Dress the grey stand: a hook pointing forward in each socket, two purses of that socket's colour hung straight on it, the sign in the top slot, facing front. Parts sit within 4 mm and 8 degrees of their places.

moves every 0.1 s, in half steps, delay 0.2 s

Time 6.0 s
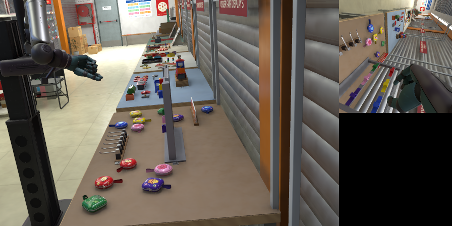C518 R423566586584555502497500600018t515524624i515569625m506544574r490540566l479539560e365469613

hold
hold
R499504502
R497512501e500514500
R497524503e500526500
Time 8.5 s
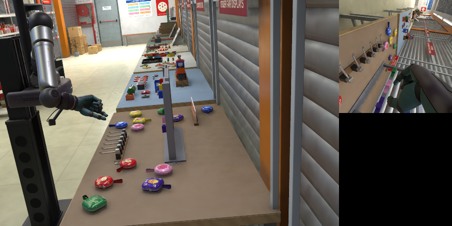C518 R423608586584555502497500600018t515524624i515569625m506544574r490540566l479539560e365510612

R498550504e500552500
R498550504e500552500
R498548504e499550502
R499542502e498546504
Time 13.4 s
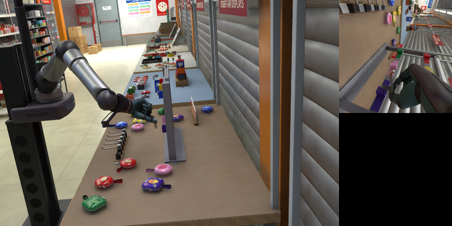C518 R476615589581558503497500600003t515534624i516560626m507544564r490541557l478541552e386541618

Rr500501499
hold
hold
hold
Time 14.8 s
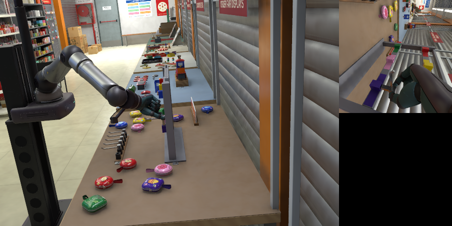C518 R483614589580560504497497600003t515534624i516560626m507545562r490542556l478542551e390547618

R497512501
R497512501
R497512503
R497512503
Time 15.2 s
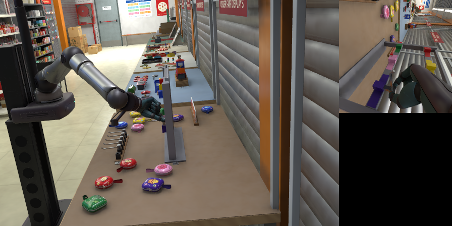C518 R483616589580560504497497600003t515534624i516560626m507545562r490542556l478542551e391548618

R497512503
R499510502t501508498i501492498
R499506502t500501500i500499500
Rt500498500i500502500
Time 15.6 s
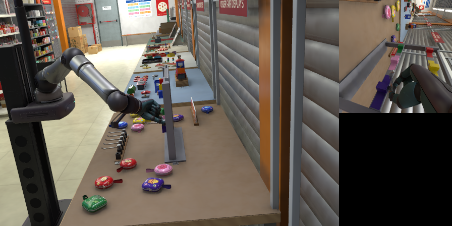C518 R483619589580560504497497600003t515534624i516560626m507545562r490542556l478542551e391549618

Rt500496500i500503500
Rt500493499i500507499m500500502r500499502l500499501
Rt500494500r500497503l501498504
Ri499504500m500500505r500498506l500499503
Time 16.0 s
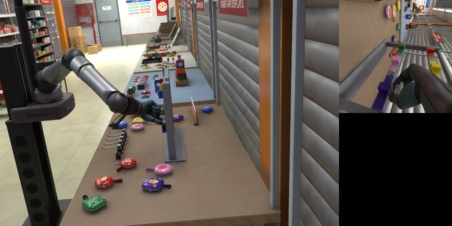C518 R483620589580560504497497600007t515532625i516562626m507545562r490542556l478542551e391550618

Rt500499500i499501500m500500506l501498505
Rm500500506r500500503l500500503
Ri500499500r500500502l500500503
Rr500500502l500500502
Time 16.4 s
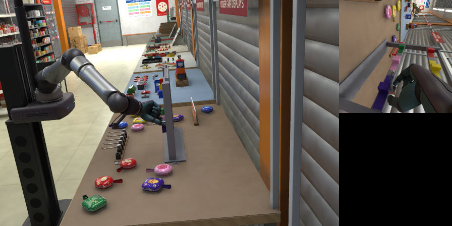C518 R483620589580560504497497600016t515526624i515568625m507545567r490540561l478540555e391550618

Rm499500502r500500502
Rr500500502
Rm500500502r500500502l501500501
R488492501t500498500i500502500e491490496
R468480499e479470497
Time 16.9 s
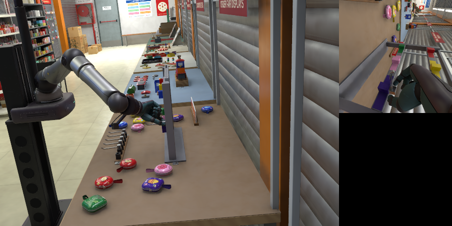C518 R483620589580560504497497600015t515527624i515568626m506545572r490540565l478540558e391550618

R442484499i500501500m500499501l500499501e469454497
R416514503499502497500t500499500
R394550508498502495500m500499501
R375568515496500494500
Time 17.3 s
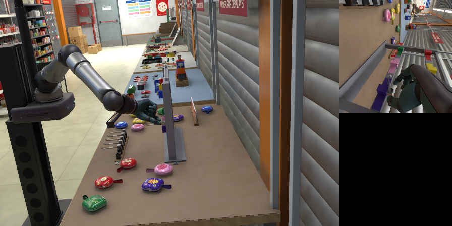C518 R477618588580560504497497600017t515525624i515569626m506544573r490540566l479539559e388546617

R363566523496498494500
R356554531498498495500e447464486
R356544535498498495500e445466485
R362534536500500496500
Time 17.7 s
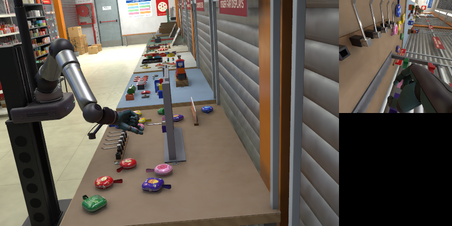C518 R455629591582557502497499600017t515524624i515569626m507543574r490540566l479539560e381538616

R381530533
R410528526
R441526520500498500500
R469518511
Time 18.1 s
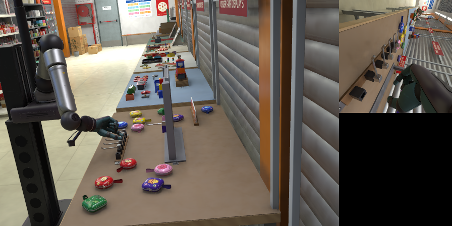C518 R432635597584554502498500600017t515524624i515569626m507543574r490540566l479539560e371532613

hold
hold
hold
R505514502
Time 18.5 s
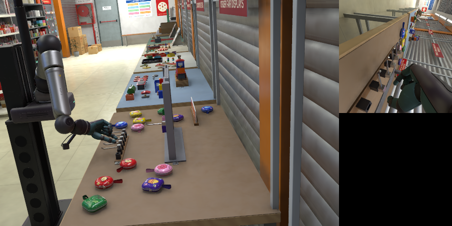C518 R427638598584554502497500600017t515524624i515569626m507543574r490540566l479539560e369533612

R512530503
R516542503
R514540502t500504500i500495500
R510528502
R504514502t500504500i500494500
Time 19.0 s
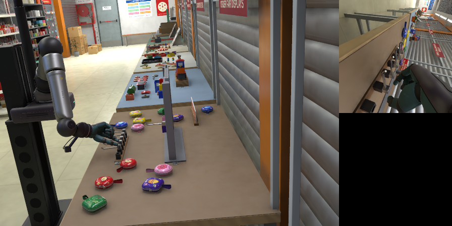C518 R429643599584554503497500600017t515524624i515569626m507543574r490540566l479539560e371536610

Rt500504500i500494500
Ri500494500
Rt500503500i501494500
Rt500503500i501494500
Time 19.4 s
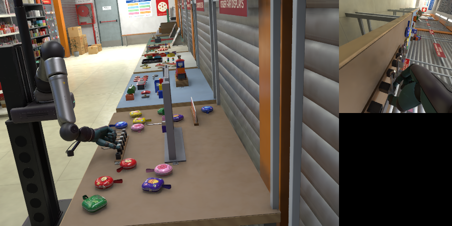C518 R430647599584554503497500600009t515529624i515563626m507543574r490540566l479539560e373539609

Rt500501500i500499499
R497494501t500504499i501493498l500500499
R497476501t501509497i502489496m500500497r500500498l500500498
R501452503t501513496i502486495r500500497l501500497
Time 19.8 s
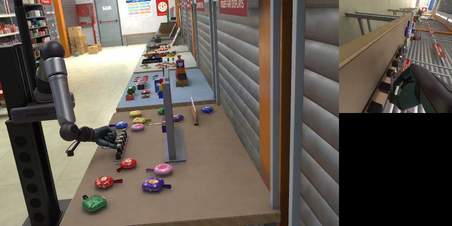C518 R430647599584554503497500600006t515531624i516559626m507543574r490540566l479539560e373539609

R516436507m500500497
R538432517i502486495m500500497r500500497l501501497
R572438529501500503500m500500497r500500497e514464539
R602442542m500500497l500500498e525472542
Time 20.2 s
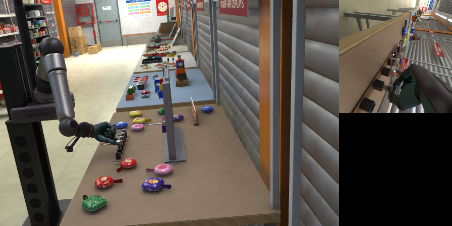C518 R431640599584554502497500600004t515532624i516558625m507544571r490540563l479539557e372535612

R620444550500500504500t501513496m500500497r500500497l500500498e535478546
R626442555500500504500
R626436555500500504500m500500497r500501497l500501498
R622432555501500503500
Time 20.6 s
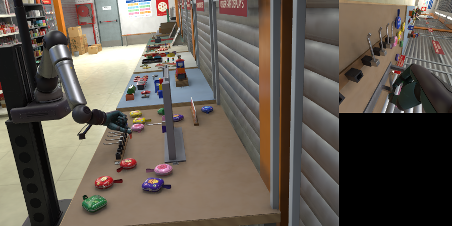C518 R447630605583556503497499600004t515532624i516557625m507544568r491540560l479539554e376529619

R613430551501500503500m500500497l500501498
R601436544501500503500m500501498r499501499
R584452532
R565470522
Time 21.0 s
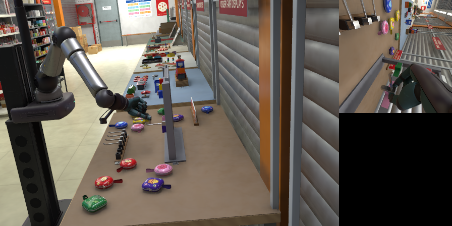C518 R469619614581558503497499600004t515532624i516558626m507544564r491541557l479540552e383526628

R538484512r500502499l500501499
hold
hold
hold
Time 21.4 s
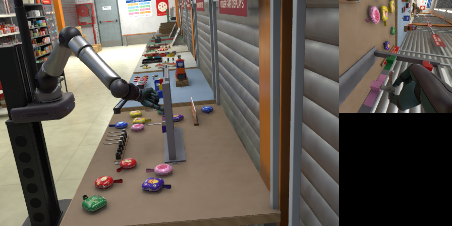C518 R482613619580559504497498600005t515532624i516558626m507545563r490542557l478541551e387527632

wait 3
R497500501
hold
hold
R497498501499500502500
R498498504496498505500
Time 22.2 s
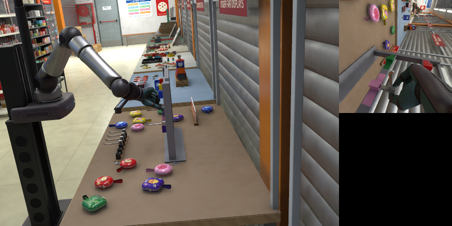C518 R482613619581559503497498600005t515532624i516558626m507545563r490543556l478542550e388527632

R500500504494498504500
R500502504
R497506501
R497508501
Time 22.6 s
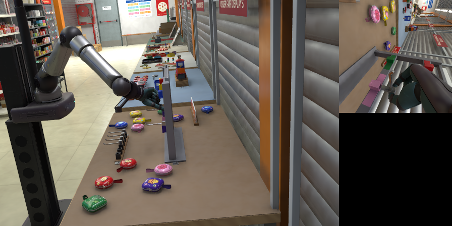C518 R482613619579561503496500600005t515532624i516558626m507545563r490543556l478542550e388527633

R497512501
R497512501
R497512501
R497512501
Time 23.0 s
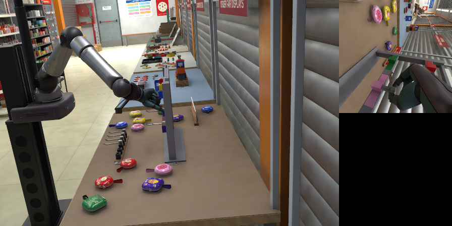C518 R482615619579561503496501600005t515532624i516558626m507545563r490543556l478542550e389528633

R497512501
R497512501
R497512501
R497512501e500510489
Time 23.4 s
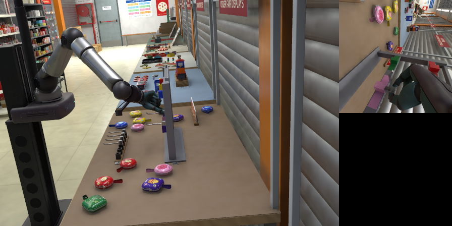C518 R482617619579561503496501600005t515532624i516558626m507545563r490543556l478542550e389529633

R497510501t500508498i501492498
R497506501t500501500i500499500
R499502502t500498500i500501500
Rt500496500i500503499
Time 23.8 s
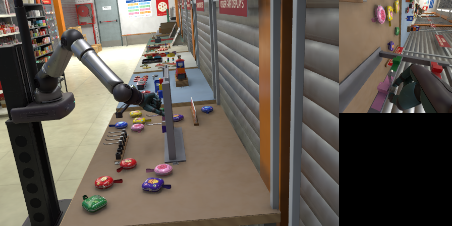C518 R482619619579561503496501600005t515532624i516558626m507545563r490543556l478542550e389530631

Rt500493500i499509499m500500502r500499501l500499501
Ri499509499m500501504r500499502l501497503
Rt500499500i499506500m500500505r500498506l500499504
Rm499499507r500499504l500499503
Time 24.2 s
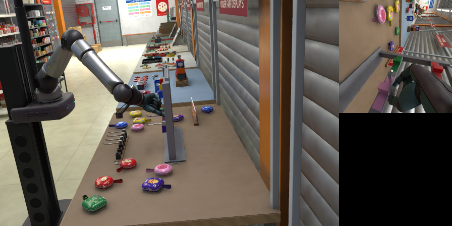C518 R482620619579561503496501600014t515526624i515564625m507545564r490542557l478541551e389531631

Rm499499504r500497504l500500505
Ri500499500r500498503
Rm500500502r500499503l501500504
hold
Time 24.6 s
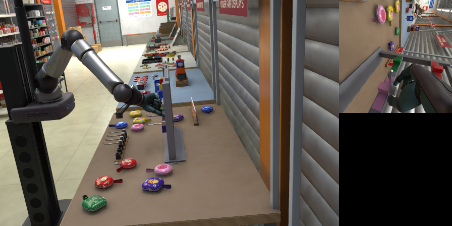C518 R482620619579561503496501600015t515526624i515569625m506544571r490539562l478539556e389531631

Rm500500502r500501501
Rm500500502r500501501
R489492500t500498500i500501500m500500502r500501501
R468480499r500501501
R437474499i500501500
R405484498499500497500
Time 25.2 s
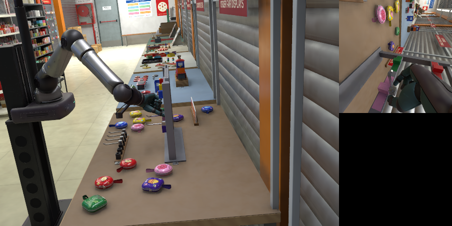C518 R482620619579561503496501600015t515526624i515568625m506543573r490540565l479540559e389530631

R380510495500500496500
R366540492501500494500
R362562486501500494500
R362574481501500494500e461510450
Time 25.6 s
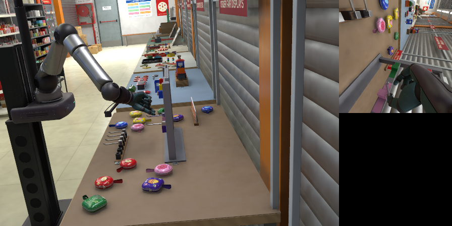C518 R468617619580560502496501600017t515524624i515569625m506544574r490540566l479540559e382523632

R364570477502500495500
R371560474502500495500
R387550475502502496500
R417544479
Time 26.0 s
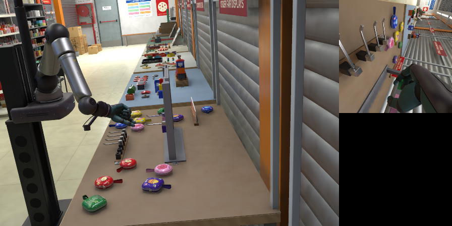C518 R444629616583556502497501600017t515524624i515569625m506544574r490540566l479540559e374523624

R445536485
R474522491
R490510498500500500500
R497500501
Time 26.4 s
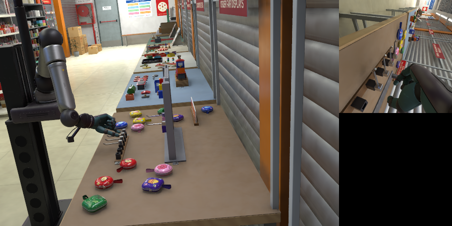C518 R428637612584555502498500600017t515524624i515569625m506544574r490540566l479540559e370527617

hold
hold
hold
R506516501
R513532501
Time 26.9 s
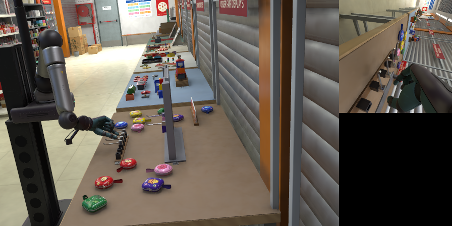C518 R426639611584555502498500600017t515524624i515569625m506544574r490540566l479540559e370528616

R516542503
R514538502t500505500i500495500
R509526504
R503514503t500505500i500495500
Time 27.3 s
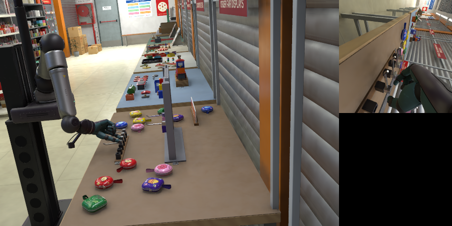C518 R429644611584555502498500600017t515525624i515569625m506544574r490540566l479540559e372532614

R499504502t500504500i500495500
Rt500504500i500495500
Ri501495500
Rt500504500i501495500
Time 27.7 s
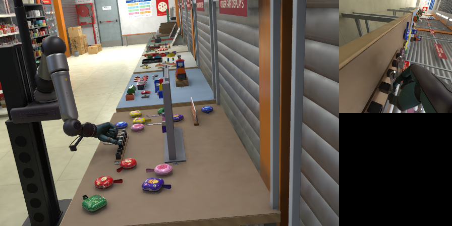C518 R430647611584555502498500600008t515531624i515563626m506544574r490540566l479540559e374535613

Rt500502499i500497499
R499494502t501507498i501493498m500500499r500500499l500500499
R499476502t501511496i502489496m500500497r500500497l500500497
R501456503t501513496i502488496
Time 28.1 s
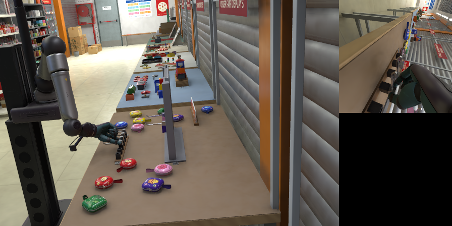C518 R430647611584555502498500600005t515532624i516560626m506544574r490540566l479540559e374535613

R511440509i502487495m500500497r500500497
R526436520m500500497r500500497l501501498
R557440540502498501500i502488496m500500497l501501498e504460541
R581448559501498503500t501513496m500500497r500500497l501501498
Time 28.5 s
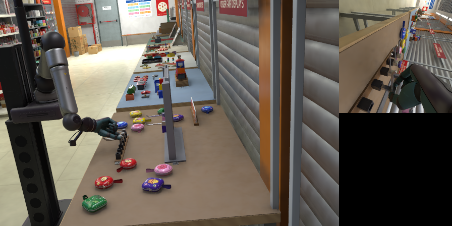C518 R431639612584555502498500600003t516533624i516559625m506544571r490540562l479540556e373530616

R600452572500500504500m500500497l500500498
R605454579500500504500m500500497r499501497l500500498
R606452581
R603450584501500503500m500500497l500501498
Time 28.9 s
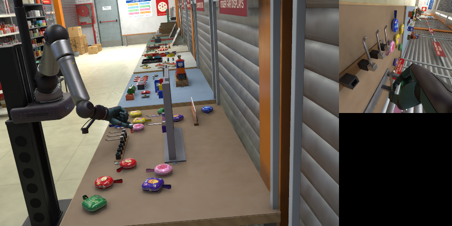C518 R445630622583556503497500600004t515533624i516559625m506544567r491540559l479541554e375523624

R601444583500500504500
R597440584m500501498r500501499
R588440578
R579446569499500502500
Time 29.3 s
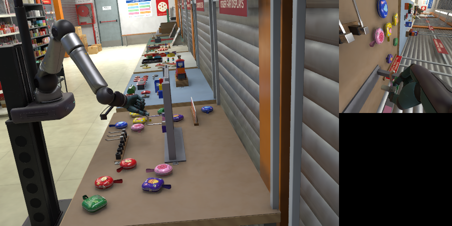C518 R464622636581559503497499600004t515533624i516559625m506544564r490541557l478541552e380519635

R567460551r500501499l500500499
R555472535e515504515
R532486516
R513494506
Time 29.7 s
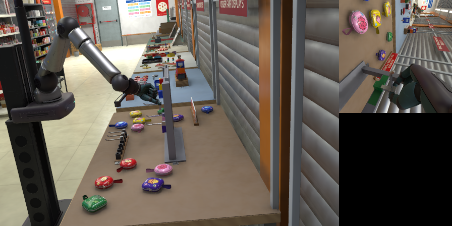C518 R478613647580560503497500600004t515533624i516559625m506545563r490542556l478542551e383517643

hold
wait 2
R497500501502500501500
R499500502504502500500
R499502502507502499500
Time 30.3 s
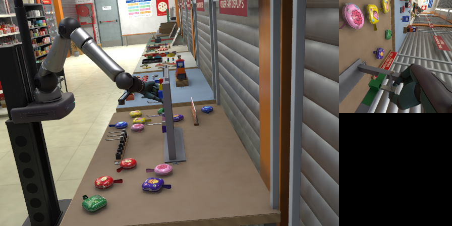C518 R481612649580560503497500600004t515533624i516559625m506545563r490543556l478541551e385518644

R498504499
R498508499
R498510499
R497512501
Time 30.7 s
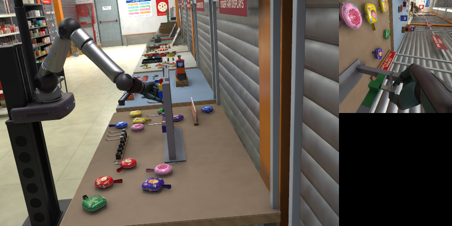C518 R481613649580560504498497600004t515533624i516559625m506545563r490543556l478541551e385518643

R497512501
R497512501t502512497
R498512499
R498512499
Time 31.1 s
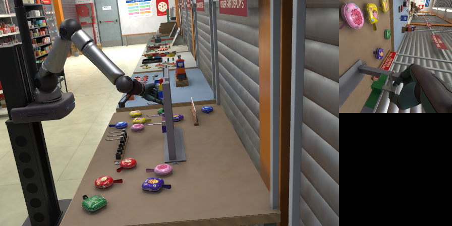C518 R481615649580559504498496600004t515533624i516559625m506545563r490543556l478541551e386520642

R498512499
R497512501
R497512501
R497512501t501508498i501492498
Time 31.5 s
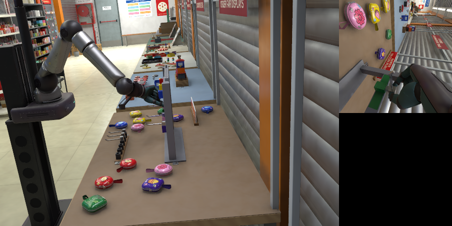C518 R481617649580559504498496600004t516533624i516559625m506545563r490543556l478541551e387521641

Rt500501500i500499500
Rt500498500i500502500
Rt500496500i499503500
Rt500494500i499507500m500500502r500499501l500499501
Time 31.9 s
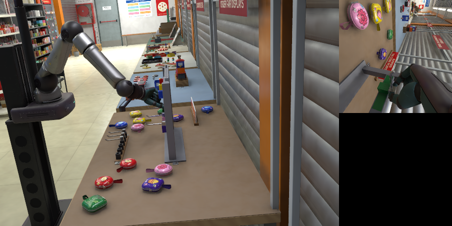C518 R481620649580559504498496600005t515533624i516560626m506545563r490543556l478541551e388522641

Rt500494500i499506500m500501504r500497503l501497503
Rt500497500m500499506r500498506l500499504
Rm500499503r500499504l501499503
Rm500498505r500500503l500501504
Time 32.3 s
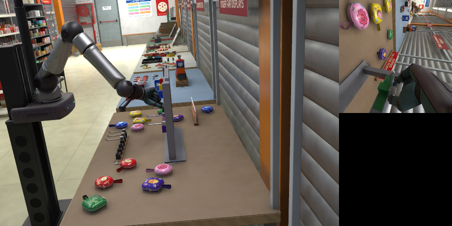C518 R481620649580559504498496600014t515527625i515566626m507545565r490541557l478540552e388522641

Rm500499505r500500502l501500504
Rm500500505r500500502
Rr500500502l501499503
Rr500500502
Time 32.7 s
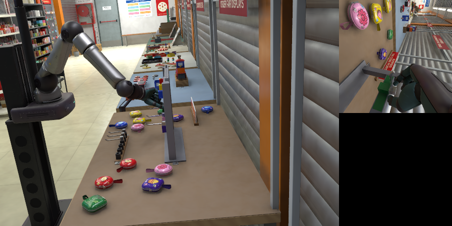C518 R481620649580559504498496600015t515526624i515568626m507543571r490540562l478540557e388522641

Rr500500502l500500501
Rr500500502
hold
R491494500t500498500i500502500
R472480499
R446470498
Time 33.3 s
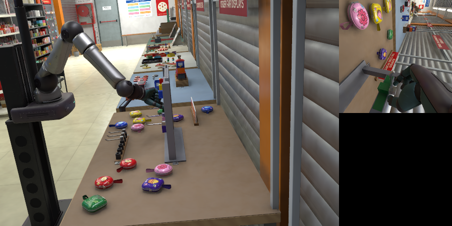C518 R481620649580559504498496600015t515526624i515568626m507544574r490540566l479539559e388522641

R414466497498500499500
R389480493497500497500
R375506482497498497500
R374532469500498496500
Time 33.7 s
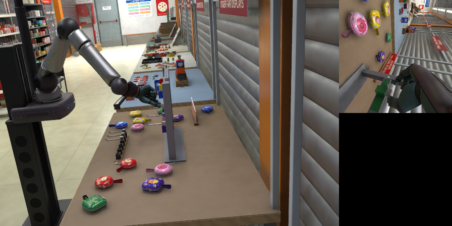C518 R474616649580559504498497600018t515524624i515570626m507544574r490540566l479539559e382517642

R380552450500498496500e472508453
R386564435e481522439
R390566426497500497500
R398564425497500497500
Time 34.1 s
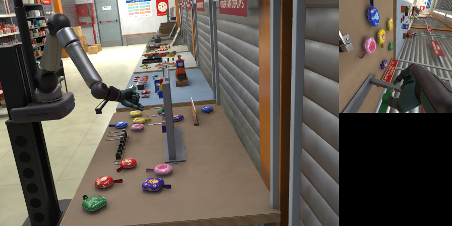C518 R452619644582557504497498600018t515524624i515570626m507544574r490540566l479539559e374513639

R407558429497500497500
R422554438499500497500
R445548452
R464540467
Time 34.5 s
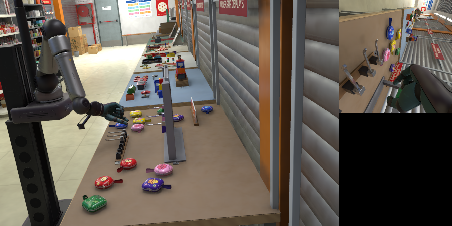C518 R434631631583555503497499600018t515524624i515570626m507544574r490540566l479539559e371519627

R483524484
hold
hold
hold
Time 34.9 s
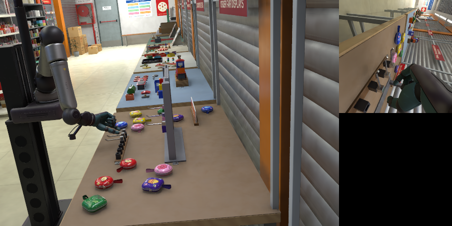C518 R426638624584554503497499600018t515524624i515570626m507544574r490540566l479539559e371525620

R505516502
R510532502
R514542502
R515540500t500506500i500493500
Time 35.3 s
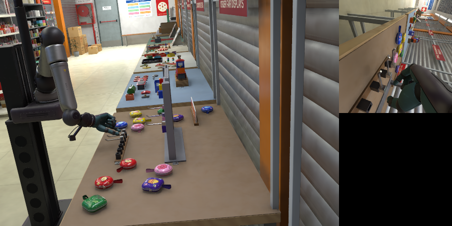C518 R427640624584554503497499600018t515524624i515570626m507544574r490540566l479539559e372525620

R510526502498500499500
R504514502i500493500
Rt500505500i501493500
Rt500504500i501493500
